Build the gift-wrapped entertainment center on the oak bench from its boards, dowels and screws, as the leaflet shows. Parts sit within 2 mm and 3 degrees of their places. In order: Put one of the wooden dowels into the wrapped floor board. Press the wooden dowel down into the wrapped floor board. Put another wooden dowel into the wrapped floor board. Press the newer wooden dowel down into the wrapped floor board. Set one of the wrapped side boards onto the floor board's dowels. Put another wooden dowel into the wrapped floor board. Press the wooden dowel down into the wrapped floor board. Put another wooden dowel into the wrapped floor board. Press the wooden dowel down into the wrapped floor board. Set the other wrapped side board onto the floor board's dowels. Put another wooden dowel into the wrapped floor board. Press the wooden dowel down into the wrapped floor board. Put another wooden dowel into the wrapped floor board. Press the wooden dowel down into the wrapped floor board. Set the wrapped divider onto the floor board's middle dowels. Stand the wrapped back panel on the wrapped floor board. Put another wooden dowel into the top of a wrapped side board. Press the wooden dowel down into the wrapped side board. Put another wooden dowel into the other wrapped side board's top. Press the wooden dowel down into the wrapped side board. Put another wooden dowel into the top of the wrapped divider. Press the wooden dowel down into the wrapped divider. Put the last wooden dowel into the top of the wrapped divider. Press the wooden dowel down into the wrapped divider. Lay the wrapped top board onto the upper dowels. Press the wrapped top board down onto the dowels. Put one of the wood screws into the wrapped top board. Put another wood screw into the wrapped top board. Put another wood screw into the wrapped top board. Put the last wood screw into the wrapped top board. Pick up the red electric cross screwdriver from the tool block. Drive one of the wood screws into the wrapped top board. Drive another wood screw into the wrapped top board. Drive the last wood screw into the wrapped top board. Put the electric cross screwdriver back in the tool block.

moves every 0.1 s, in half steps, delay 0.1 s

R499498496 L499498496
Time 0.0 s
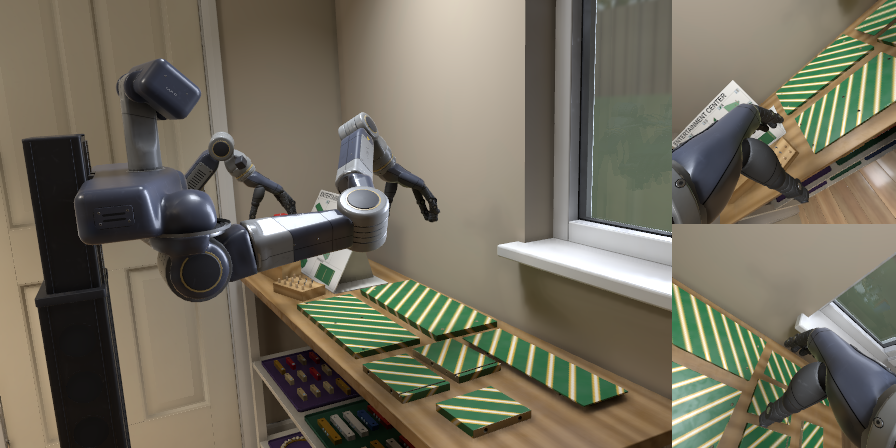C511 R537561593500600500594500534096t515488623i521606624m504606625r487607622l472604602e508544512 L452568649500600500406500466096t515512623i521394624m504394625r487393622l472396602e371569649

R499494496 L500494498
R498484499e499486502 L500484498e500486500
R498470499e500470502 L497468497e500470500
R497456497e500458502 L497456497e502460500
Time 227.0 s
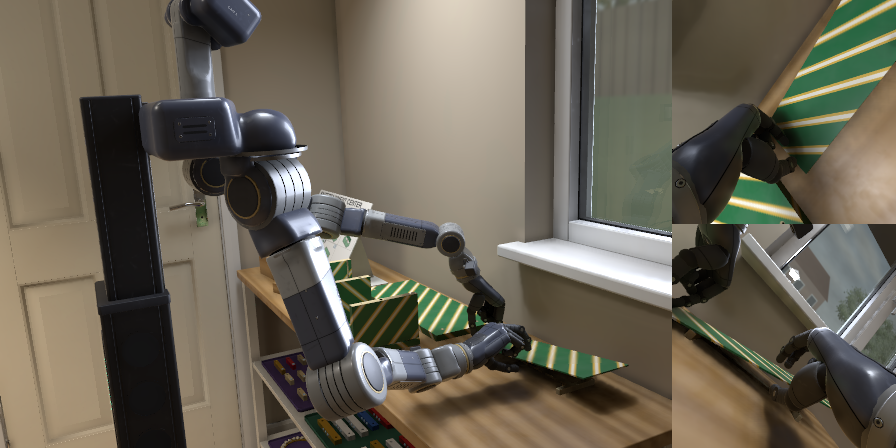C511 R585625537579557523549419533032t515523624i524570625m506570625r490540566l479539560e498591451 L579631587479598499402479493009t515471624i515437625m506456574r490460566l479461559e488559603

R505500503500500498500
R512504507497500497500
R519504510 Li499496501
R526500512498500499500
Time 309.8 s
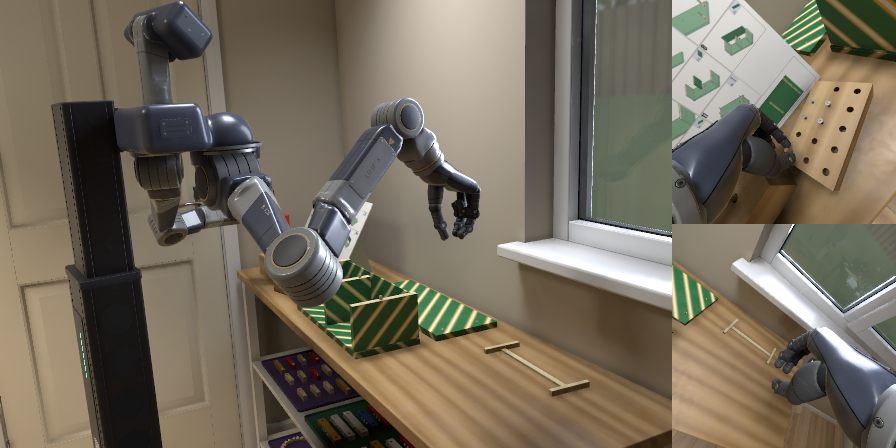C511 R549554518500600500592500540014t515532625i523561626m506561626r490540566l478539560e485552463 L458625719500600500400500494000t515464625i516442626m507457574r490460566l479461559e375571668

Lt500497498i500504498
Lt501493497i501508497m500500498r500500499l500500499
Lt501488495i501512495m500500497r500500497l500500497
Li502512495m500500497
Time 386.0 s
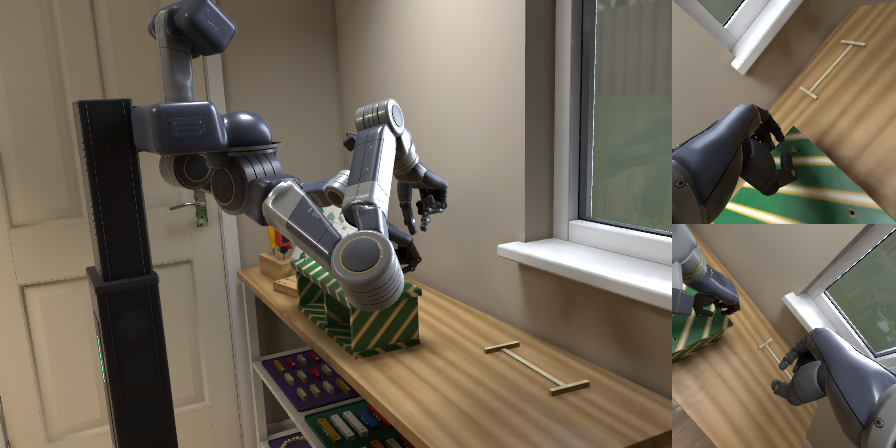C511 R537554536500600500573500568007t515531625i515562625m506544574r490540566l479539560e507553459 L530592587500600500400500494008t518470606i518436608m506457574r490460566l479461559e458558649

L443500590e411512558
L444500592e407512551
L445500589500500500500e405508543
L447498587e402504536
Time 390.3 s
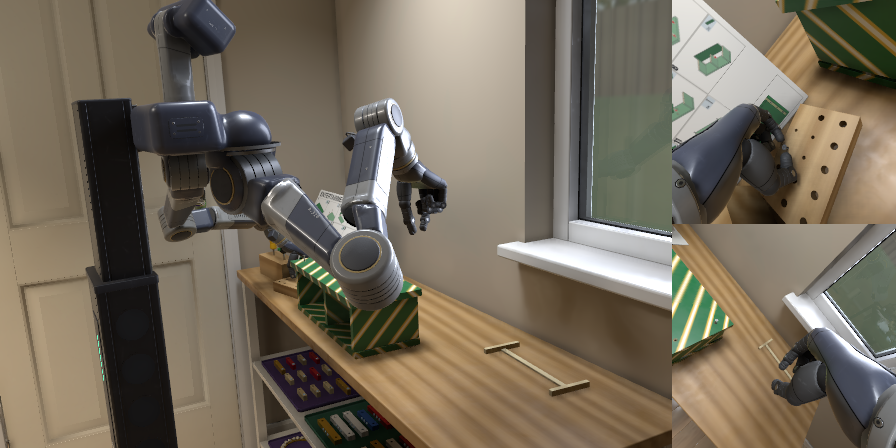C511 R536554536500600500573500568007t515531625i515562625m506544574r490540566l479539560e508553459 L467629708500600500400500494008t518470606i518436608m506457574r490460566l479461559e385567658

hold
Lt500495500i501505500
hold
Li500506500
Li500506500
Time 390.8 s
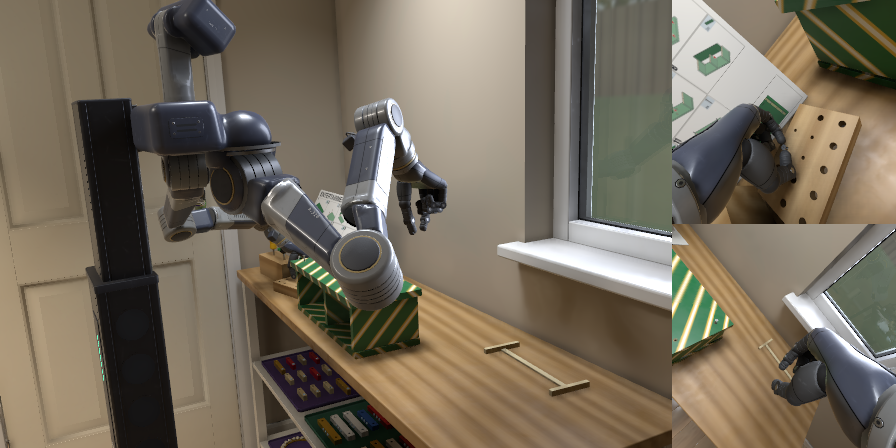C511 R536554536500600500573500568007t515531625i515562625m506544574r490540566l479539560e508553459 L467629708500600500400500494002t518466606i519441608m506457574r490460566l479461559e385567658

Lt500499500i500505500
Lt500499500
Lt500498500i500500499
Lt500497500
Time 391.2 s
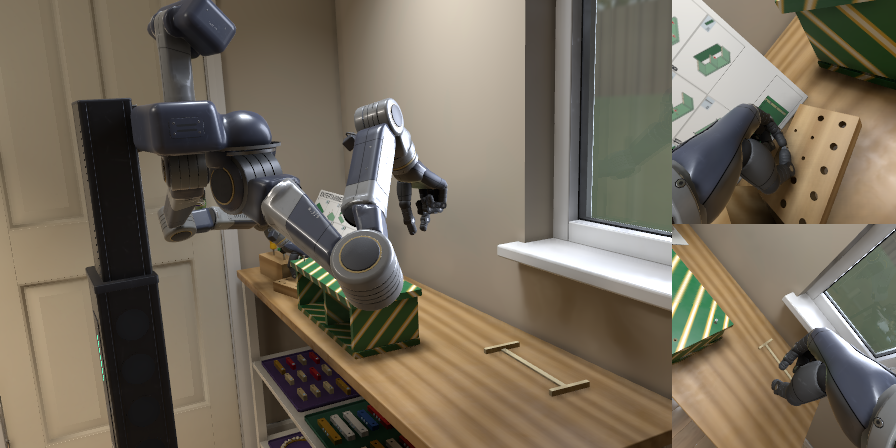C511 R536554536500600500573500568007t515531625i515562625m506544574r490540566l479539560e508553459 L468629708500600500400500494000t518464606i518445609m506457574r490460566l479461559e385567658

Lt500500499i501504498m500500499
Lt500498498i501506497m500500497r500500497l500500498
L500500500l501500497
Li501504499m500500497r500500497
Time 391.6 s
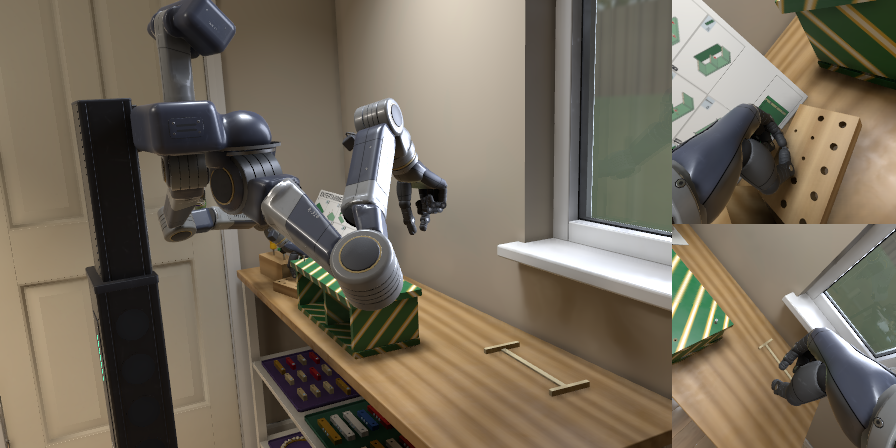C511 R536554536500600500573500568007t515531625i515562625m506544574r490540566l479539560e508553459 L468629708500600500400500494000t517463606i519446607m506457572r490460564l478461558e385567658

Lm500500497r500500497l501499498
Lm500500497r500500497l500500498
Lm500500497r500500497l500500498
L498498499t501497499m500500497r500500497l500500498
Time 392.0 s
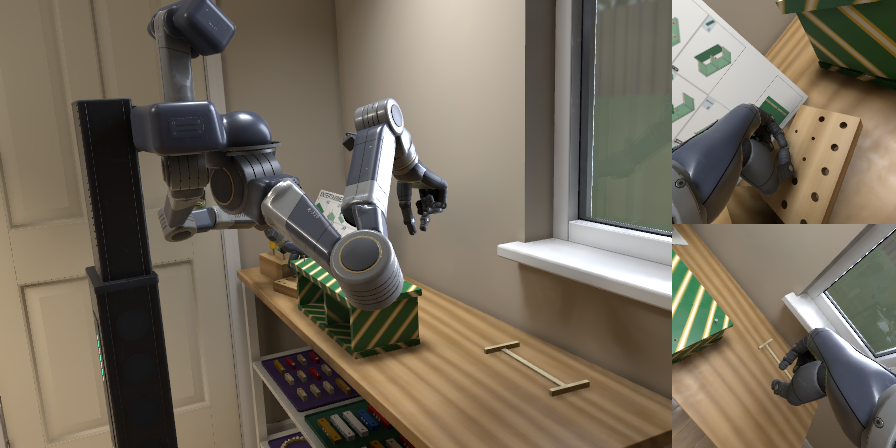C511 R536554536500600500573500568007t515531625i515562625m506544574r490540566l479539560e508553459 L468629708500600500400500494000t517464606i520447608m506457569r490460561l479460555e385567659

L498492499
L498486499m500499498r499499498l500499498
L498478499
L500472498
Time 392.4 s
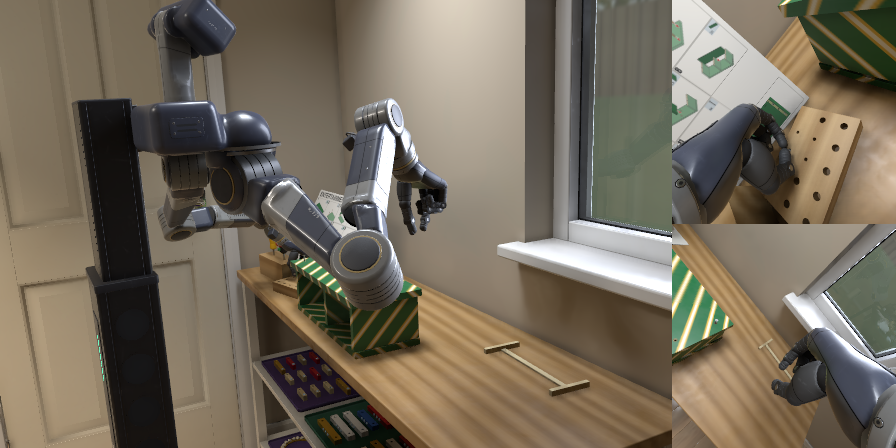C511 R536554536500600500573500568007t515531625i515562625m506544574r490540566l479539560e508553459 L467627708500600500400500494000t518464606i520447608m506456566r490459558l479460553e384567659

L500466498
L503462493
L508456480
L511454469e485482506
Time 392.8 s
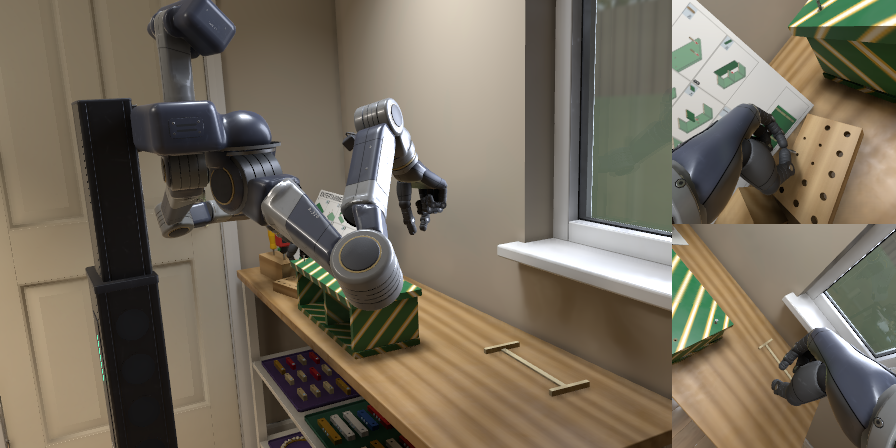C511 R536554536500600500573500568007t515531625i515562625m506544574r490540566l479539560e508553459 L468619707500600500400500494000t518464606i520447608m506455565r490459558l478459552e383565659

L512454464
L515446457
L522434443
L525428430e490474509
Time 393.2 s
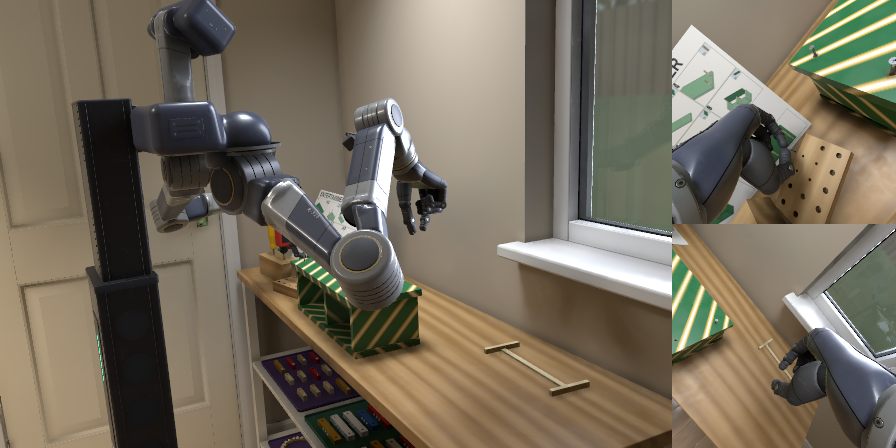C511 R536554536500600500573500568007t515531625i515562625m506544574r490540566l479539560e508553459 L471608699500600500400500494000t518464606i520447608m506455565r490459558l478459552e379561660

L527428424e493472512
L528432419e501474514
L528436417e508478517
L529442415e515478519
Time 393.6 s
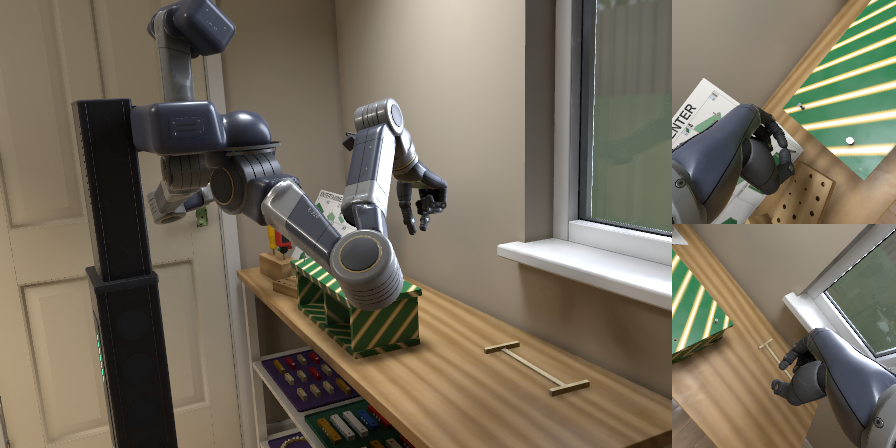C511 R536554536500600500573500568007t515531625i515562625m506544574r490540566l479539560e508553459 L478593682500600500400500494000t518464606i520447608m506455565r490459558l478459552e378556662

L531448413e524478521
L530450411e530478524
L529456407e539478526
L528462403t501496497i500502499m500500499r500499500e552478527
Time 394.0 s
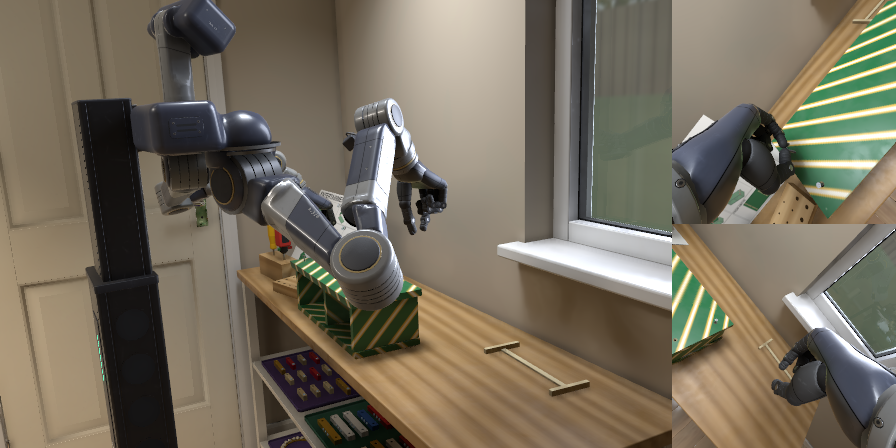C511 R536554536500600500573500568007t515531625i515562625m506544574r490540566l479539560e508553459 L485581662500600500400500494000t518464606i520447608m506455565r490459558l478459552e382551667

L530468402e560480527
L530474400e572480526
L530480400
L529486398
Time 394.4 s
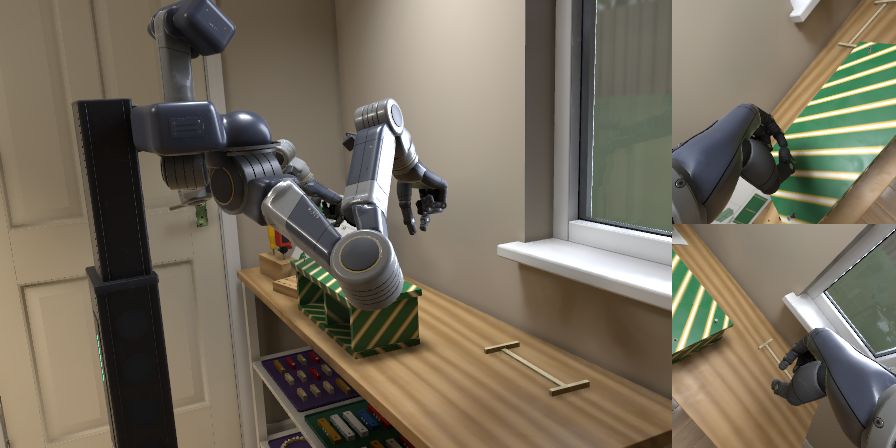C511 R536554536500600500573500568007t515531625i515562625m506544574r490540566l479539560e508553459 L491575641500600500400500494000t519461604i519447608m506455564r490458558l478459552e395546673

L529492397t500498500i500504498
L527500397e609486501
L527506397e615488489
L525512399t500498500e616496477
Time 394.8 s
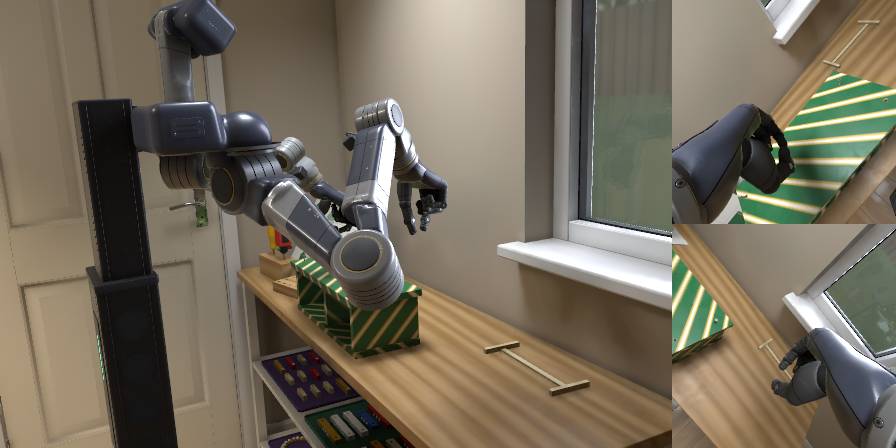C511 R536554536500600500573500568007t515531625i515562625m506544574r490540566l479539560e508553459 L498574618500600500400500494000t519461604i519447609m506456564r490458558l478459552e418543675

L523518400e616500462
L523526400e610506453
L522532402e602512443
L521540405e590520436
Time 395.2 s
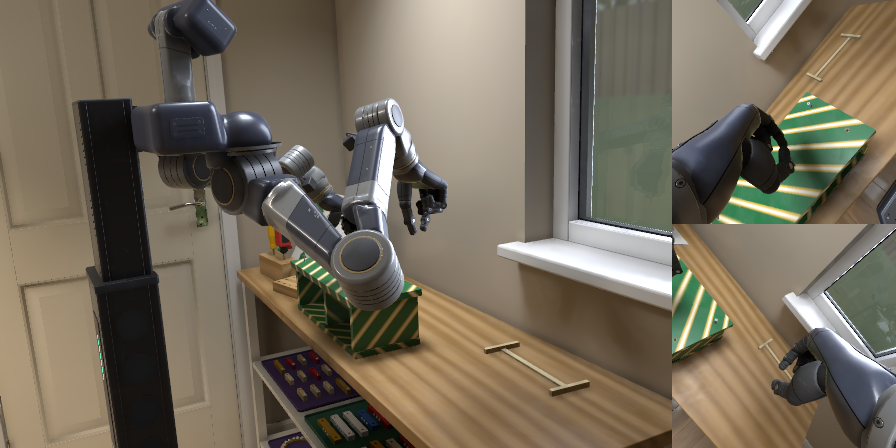C511 R537554536500600500573500568007t515531625i515562625m506544574r490540566l479539560e508553459 L504579596500600500400500494000t518461605i519447609m506456564r490458558l478459552e443543667

L517548408e578520432
L510546430
L503534469
L497520497
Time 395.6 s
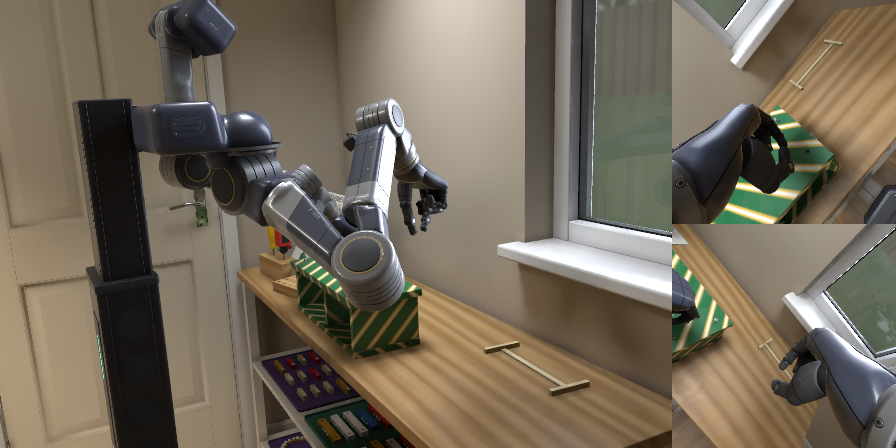C511 R537554536500600500573500568007t515531625i515562625m506544574r490540566l479539560e508553459 L508589578500600500400500494000t518461605i519447609m506456564r490458558l478459552e460547653

L495508503498500500500
hold
Li501505497
hold
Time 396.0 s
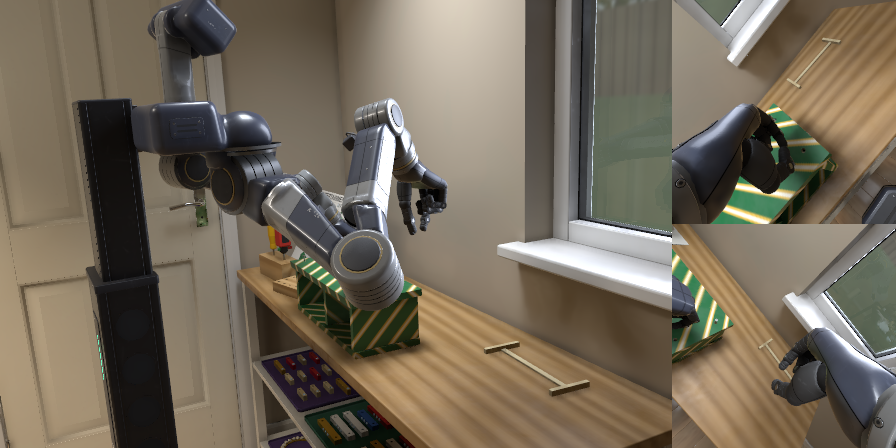C511 R536554536500600500573500568007t515531625i515562625m506544574r490540566l479539560e508553459 L507591579500600500400500494000t518461605i519447609m506456564r490458558l478459552e460548653

L502500500498502492500
L503500497495506479500
L503500495493508469500
L503500495492508467500
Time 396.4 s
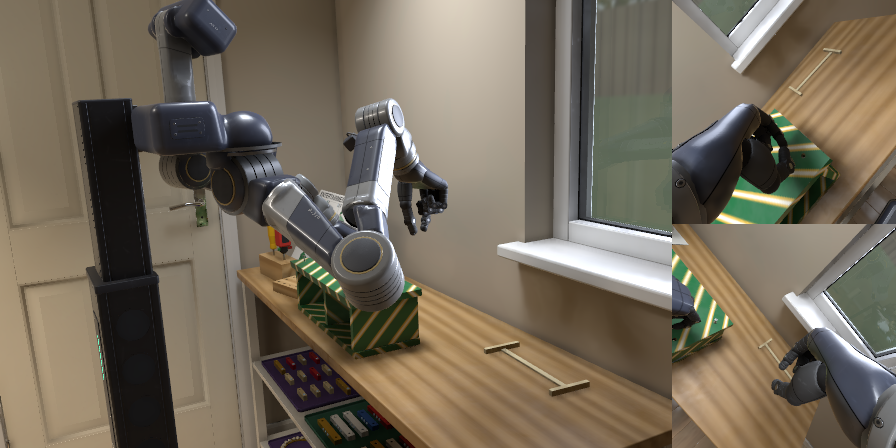C511 R537554536500600500573500568007t515531625i515562625m506544574r490540566l479539560e508553459 L509591578510599497401510496000t518461605i519447609m506456564r490458558l478459552e458550654

L505500495492508467500
L504500493492510465500e459522518
L504502493492510465500
L505502495492508467500
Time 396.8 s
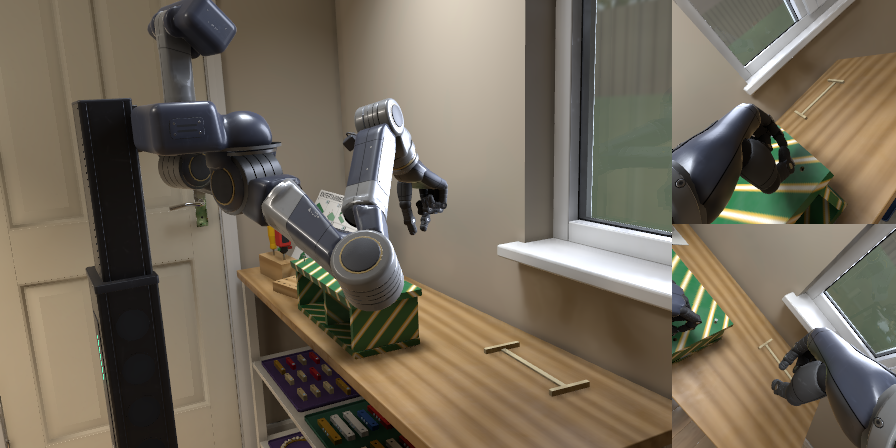C511 R537554536500600500573500568007t515531625i515562625m506544574r490540566l479539560e508553459 L511591576535593490406535502000t518461605i519447609m506456564r490458558l478459552e450555658

L507502494492508467500t500499500i501505496
L507502494492510465500
L503500495494508473500
hold
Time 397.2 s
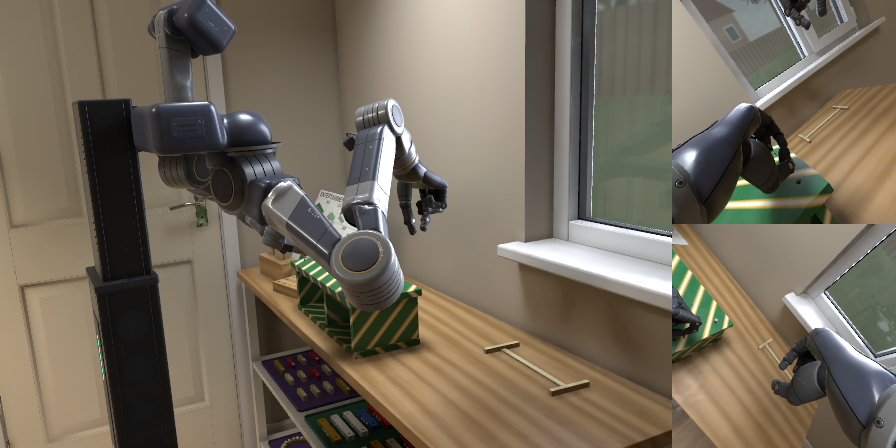C511 R536554536500600500573500568007t515531625i515562625m506544574r490540566l479539560e508553459 L514591575555581482418557505000t518461605i519447609m506456564r490458558l478459552e439563660

hold
L500500500
hold
L489500505498500499500e491496506
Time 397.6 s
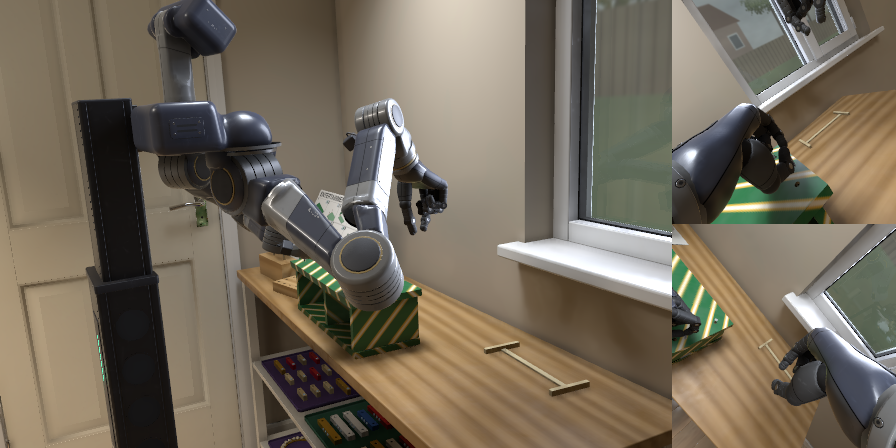C511 R537554536500600500573500568007t515531625i515562625m506544574r490540566l479539560e508553459 L514591574557580481419559505000t518461605i519447609m506456564r490458558l478459552e437564660

L470502513495500495500e466500514
L468506514495500495500
L481508507
L494510501
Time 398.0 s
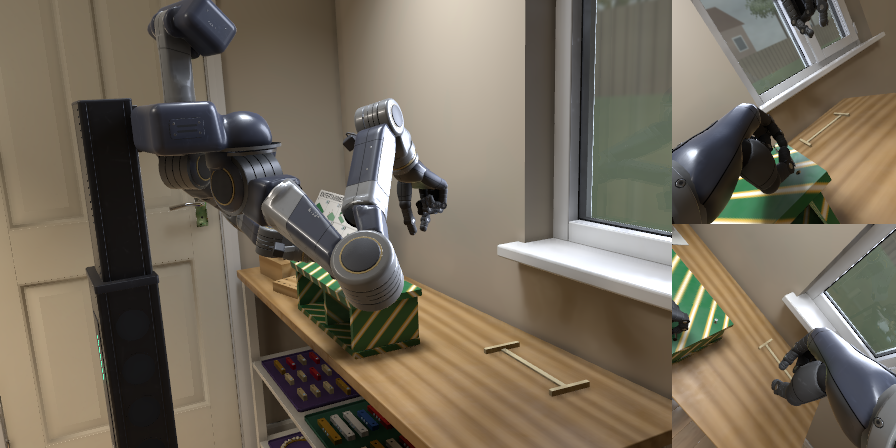C511 R536554536500600500573500568007t515531625i515562625m506544574r490540566l479539560e508553459 L510592576559578478421561504000t518461605i519447609m506456564r490458558l478459552e431565662

L500510500
L500506500
L498504500
hold
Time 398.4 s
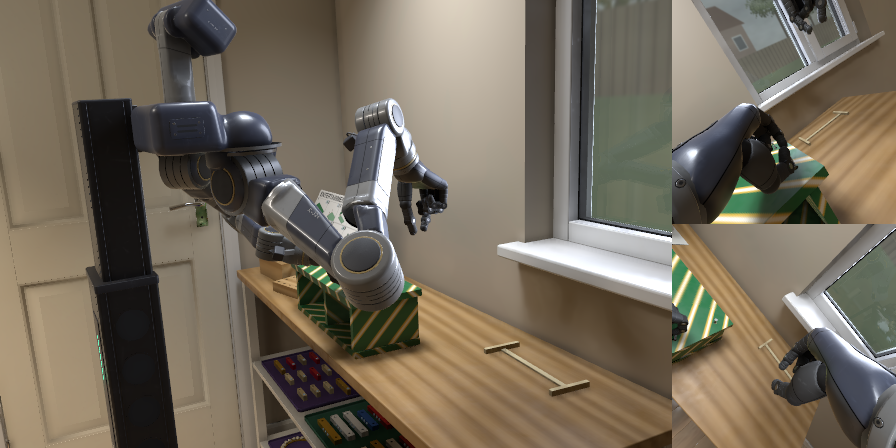C511 R537554536500600500573500568007t515531625i515562625m506544574r490540566l479539560e508553459 L510594576559578478421561504000t518461605i519447609m506456564r490458558l478459552e430565662

L498502500
L498504500
L498504499
L498504499
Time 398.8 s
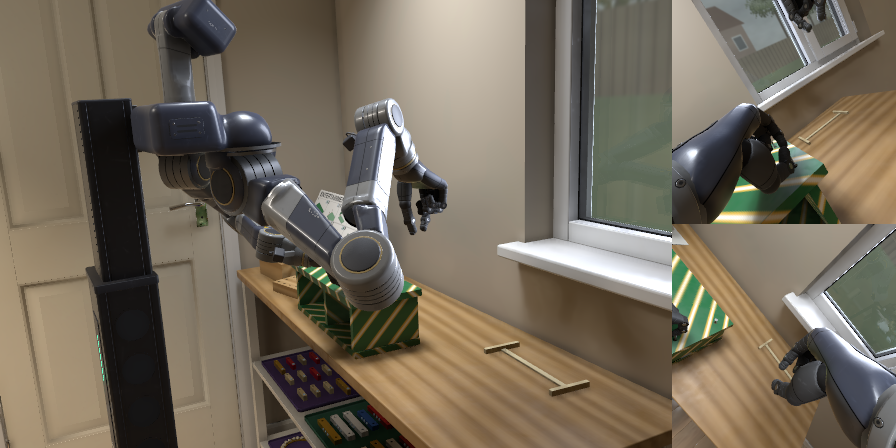C511 R536554536500600500573500568007t515531625i515562625m506544574r490540566l479539560e508553459 L510595576559578478421561504000t518461605i519447609m506456564r490458558l478459552e430566662

L498506500
hold
L496502501t499499501
hold
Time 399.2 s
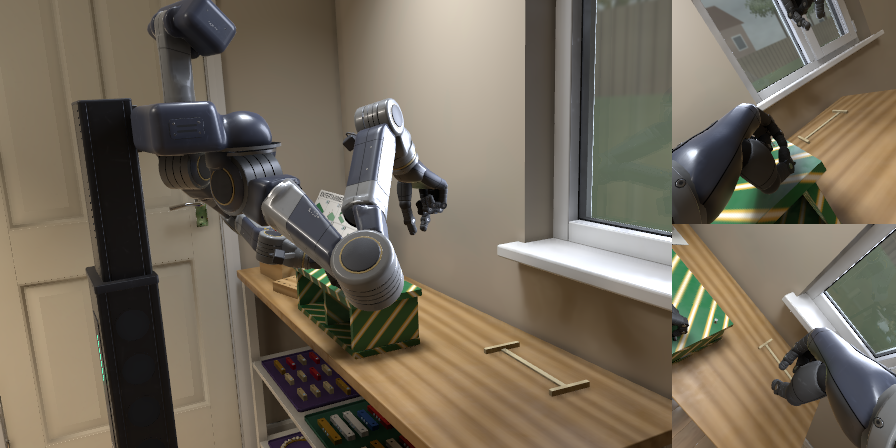C511 R536554536500600500573500568007t515531625i515562625m506544574r490540566l479539560e508553459 L510596576559578478421561504000t518461605i519447609m506456564r490458558l478459552e429566662

hold
hold
hold
hold
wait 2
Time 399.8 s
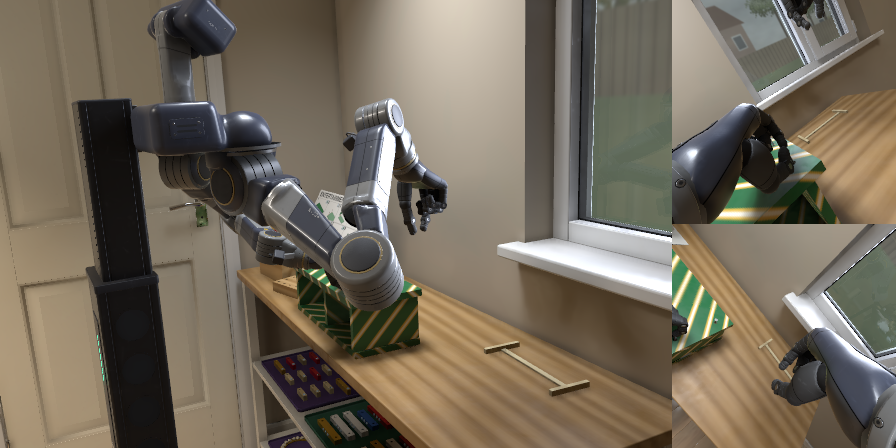C511 R536554536500600500573500568007t515531625i515562625m506544574r490540566l479539560e508553459 L509596576559578478421561504000t518461605i519447609m506456564r490458558l478459552e429566662

L498502500
L498506500
L498506500
L498506500
hold
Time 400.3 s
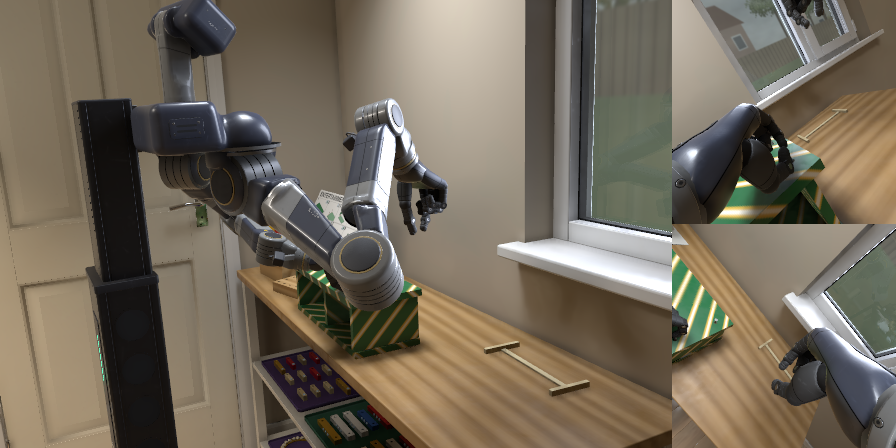C511 R536554536500600500573500568007t515531625i515562625m506544574r490540566l479539560e508553459 L510597576559578478421561504000t518461605i519447609m506456564r490458558l478459552e429567661

hold
hold
Li501503498
Lt500499500i500501500
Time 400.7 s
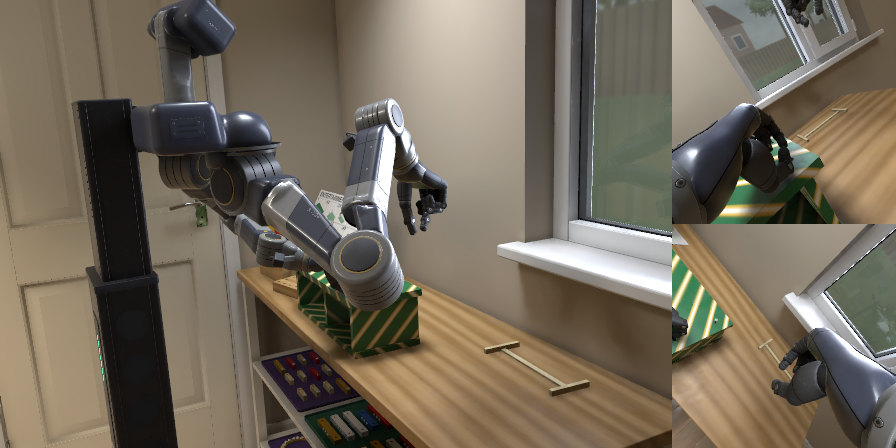C511 R536554536500600500573500568007t515531625i515562625m506544574r490540566l479539560e508553459 L509598576559578478421561504000t518461605i519447609m506456564r490458558l478459552e429567661

Lt500502500i500498500
Lt500504500i499497500
Lt500505502i499496500
Lt500508501i499490499m500500502r500500502l500500502
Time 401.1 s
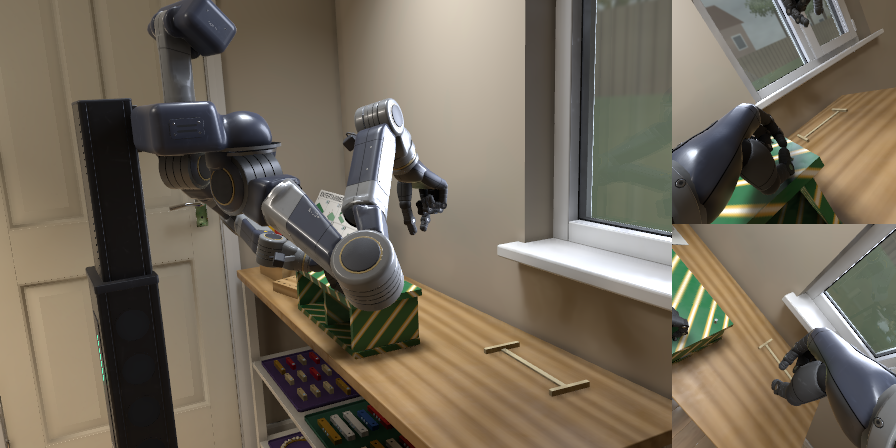C511 R537554536500600500573500568007t515531625i515562625m506544574r490540566l479539560e508553459 L510598576559578478421561504000t518464605i519445609m506456564r490458558l478459552e429567661

Lt500505501r500502503l501502503
Lm500500506r500503504l501503503
Lt500504502m500500506r500502504l501502503
Lt499505502m500500506r500500502
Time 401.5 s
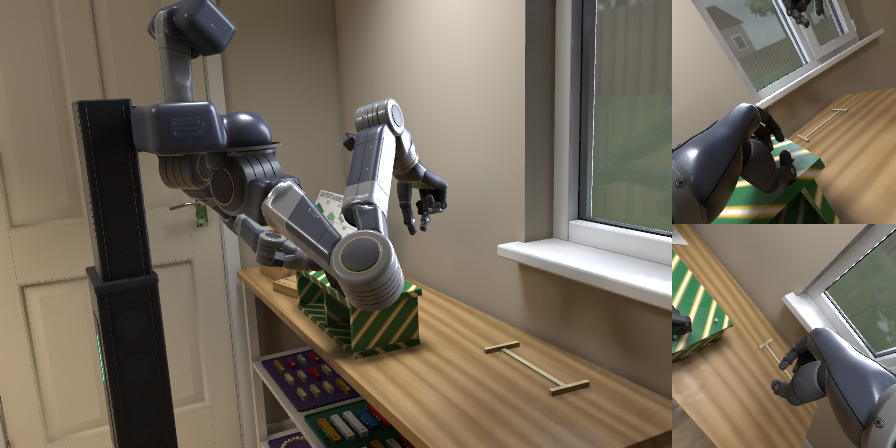C511 R536554536500600500573500568007t515531625i515562625m506544574r490540566l479539560e508553459 L510597576559578478421561504006t518467605i518436608m506456569r490461561l479462556e429567661

Li500501500m500501504r500500502
Lt499506502i500501500m500500502r500500502l500500501
Lm500500501l500500501
L496504501t499506502m500500501r500500502l500500501
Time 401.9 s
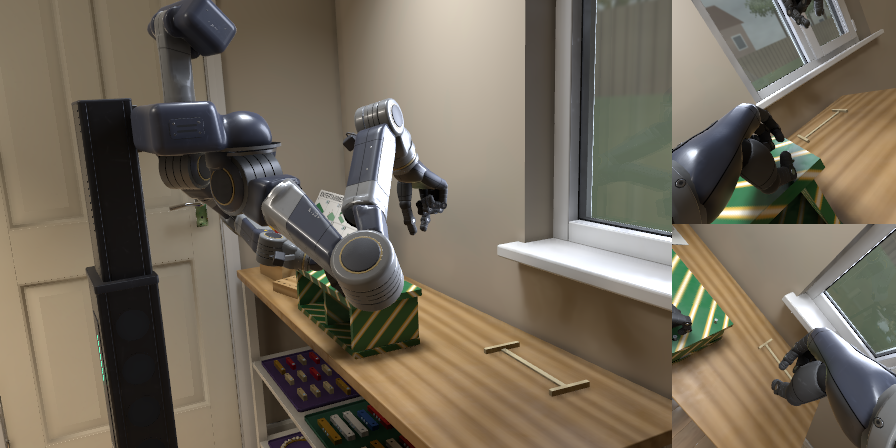C511 R536554536500600500573500568007t515531625i515562625m506544574r490540566l479539560e508553459 L510597576559578478421561504006t518468606i518436608m506456573r490461564l479462557e429567661

Lr500499501l500499501
L496498501t499506502r500499501
L496488501r500499501l500499501
L498474500t499505501
L498464499t500499500e514484505
